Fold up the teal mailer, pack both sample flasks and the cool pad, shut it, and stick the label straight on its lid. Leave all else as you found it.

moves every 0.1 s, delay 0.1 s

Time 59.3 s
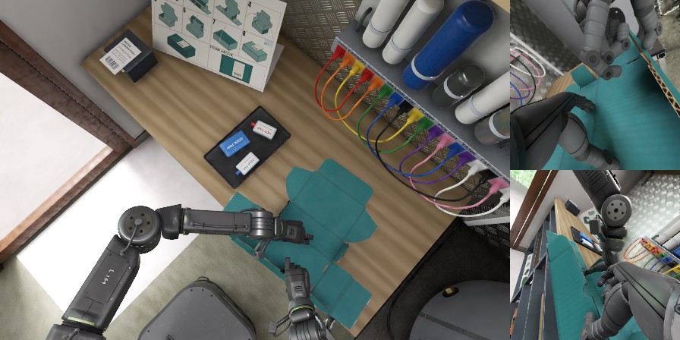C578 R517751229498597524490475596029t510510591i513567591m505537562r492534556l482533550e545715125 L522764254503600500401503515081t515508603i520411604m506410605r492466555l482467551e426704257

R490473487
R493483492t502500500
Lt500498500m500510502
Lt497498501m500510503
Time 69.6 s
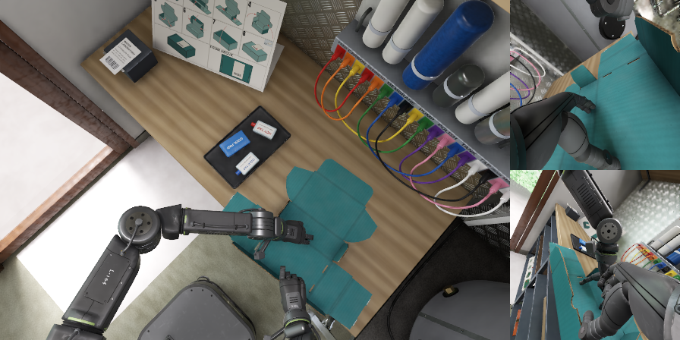C578 R514742224498597524490476596028t513511591i513567591m505537562r492534556l482533550e547712123 L523764254503600500401503515081t515508603i520411604m505410605r492466555l482467551e426704257

R498526493e496508487
R499534495e494511489 Lt500499500
R503532501500499500500e495508497 Lt499499500
R507524509498500499500 Lt501499500
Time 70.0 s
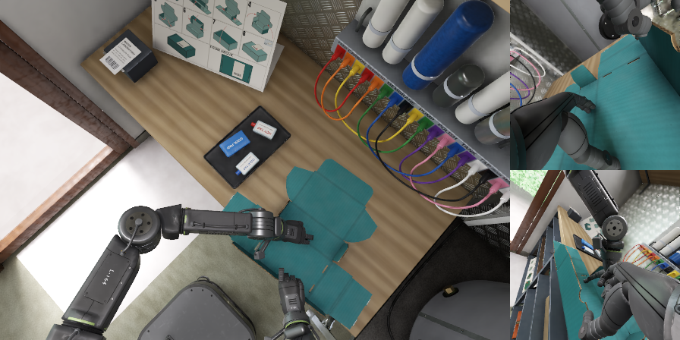C578 R513748223496596527487473595028t513511591i513567591m505537562r492534556l482533550e546714120 L523764254503600500401503515081t515508602i520411604m505410605r492466555l482467551e426704257

R511513516497500499500
R514507520
R516504522 Lt500499500m499511502
R517506523 Lt497499500
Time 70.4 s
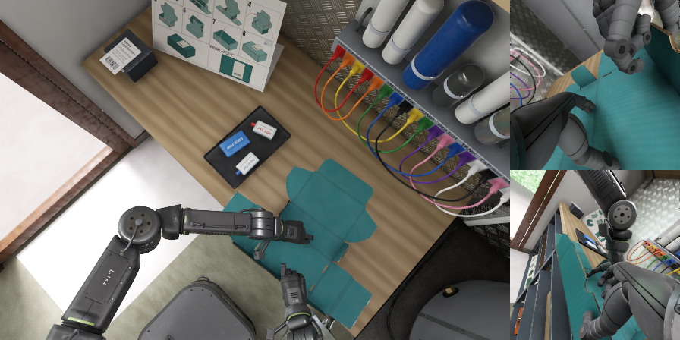C578 R517754227497597524487476596029t514511591i513567591m505537562r492534556l482533550e545715124 L523764254503600500401503515081t515508602i520411604m506410605r492466555l482467551e427704257

R515508521 Lt501499500
R512510516 Lt501499501
R508511511t498501499 Lt501499501
R505512507 Lt498498501
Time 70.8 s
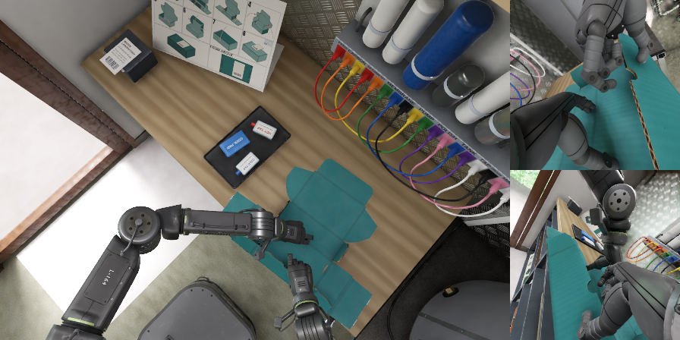C578 R521756232497597524487476596029t514510591i513567591m505537562r492534556l482533550e545714128 L523764254503600500401503515081t515508602i520411604m505410605r492466555l482467551e427704257

R503513504t497501499 Lt501499500
R501513502 Lm500511503
R501514502 Lt500499500
R501516502 Lt498499500
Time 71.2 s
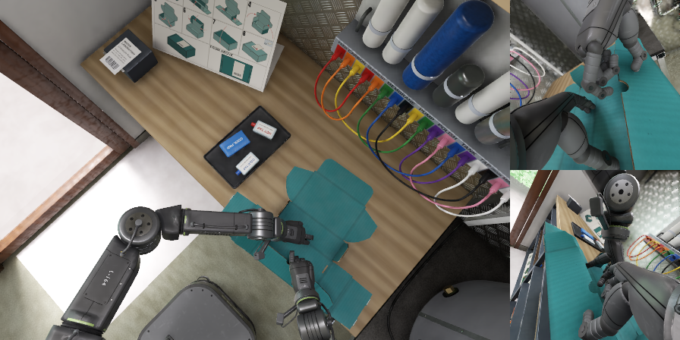C578 R522758234497597524487476596027t513512590i513567591m505537562r492534556l482533550e544715129 L522764254503600501401503515081t514507602i520411604m505410605r492466555l482467551e427704257

R501516502t498498500 Lt502500500m501513502
Rt498497501
Lt502500500
Rt499496501 Lt500500501
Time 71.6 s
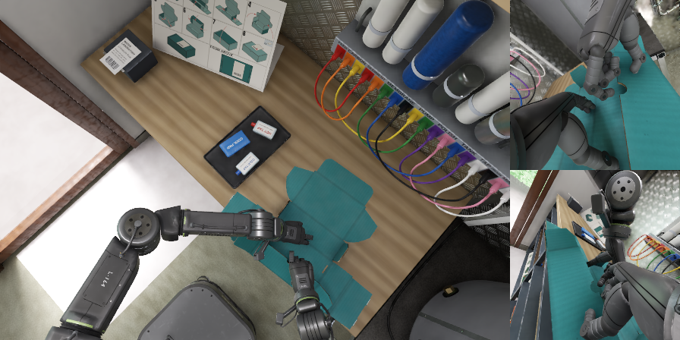C578 R522759234498597524487476596026t512514589i513567591m505537562r492534556l482533550e544715129 L522764254503600501401503515081t514507602i520411604m504409605r492466555l482467551e427704257

Rt499495501 Lt502500500
Lm501514502
Rt500494502 Lt501499500
Rt501493502 Lm501514502
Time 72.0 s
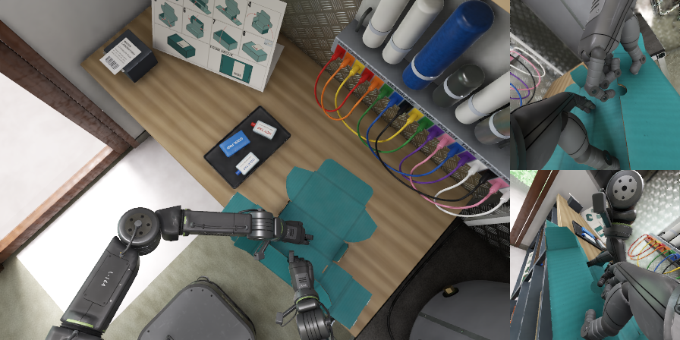C578 R522759234498597524487476596026t511514590i513567591m505537562r492534556l482533550e544715130 L522764254503600501401503515081t515507603i520411604m505409605r492466555l482467551e427704257

Lt498499500
Lt502500500m502514502
Rt499495501 Lt501500500
Lm502515502
Rt497497500
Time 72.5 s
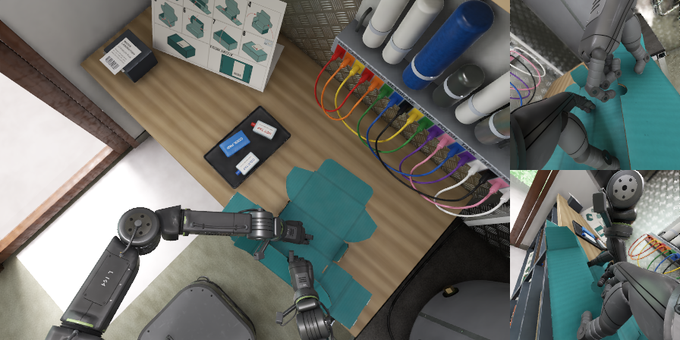C578 R522760234498597523487477596030t515509591i513567591m505537562r492534556l482533550e543715130 L522764254503600501401503515081t515507603i520411604m505409605r492466555l482467551e427704257

Lt498499500
Rt496498500 Lt502500500
R501511501 Lt501500500m501515502
hold
Rt496499500 Lt500499500
Lm501516502
Lt498499500
Rt497500500 Lt499499500
Lt498499500
Rt496500500 Lt502500500
hold
Lt501500501
Lt500499501m501517502
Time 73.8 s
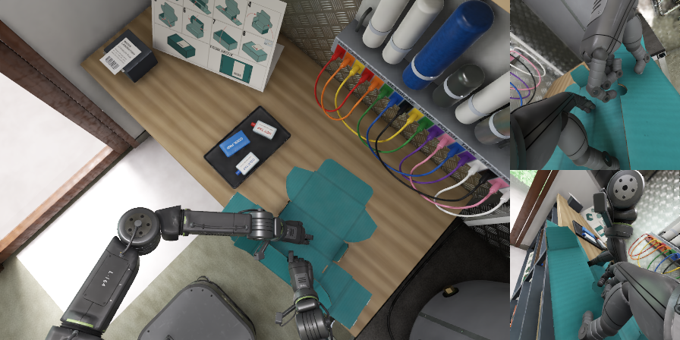C578 R522760234498597523487477596029t513510590i513567591m505537562r492534556l482533550e543716130 L522764254503600501401503515081t515507602i520411604m505410605r492466555l482467551e427704257

Lt498499500
Rt496500500
Lt502500500
Lt501500500
Lm502517502
Lt498499500
Lt499499500
Rt495501500 Lt498499500
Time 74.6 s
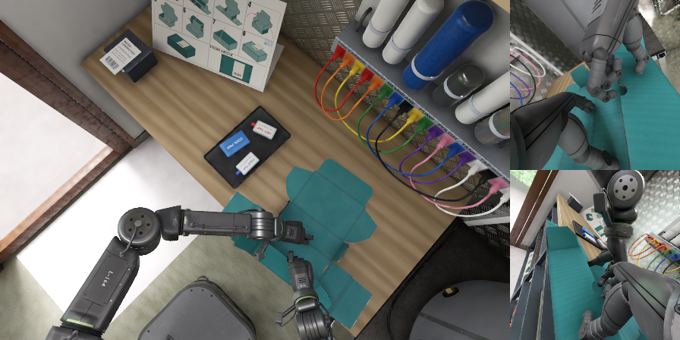C578 R522760234498597523487477596029t513511590i513567591m505537562r492534556l482533550e543716130 L522764254503600501401503515081t514507602i520411604m505410605r492466555l482467551e427704257

Lt502500501
Lm502518502
Rt495500501 Lt501499501
Lt501499500
Lt500499500
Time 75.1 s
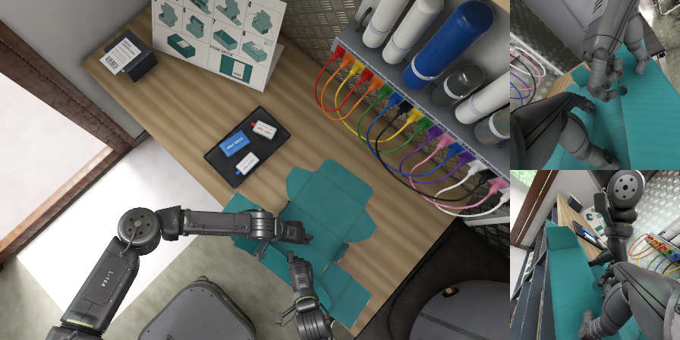C578 R522760233498597523487476596028t513511591i513567591m505537562r492534556l482533550e543716129 L522764254503600501401503515081t515507603i520411604m506413605r492466555l482467551e427704257

Lt501500500m501514502
Lt499500500m501512502
Rt495500500 Lt502500500m500509502
Lm500506502
Lt500500499m500504502
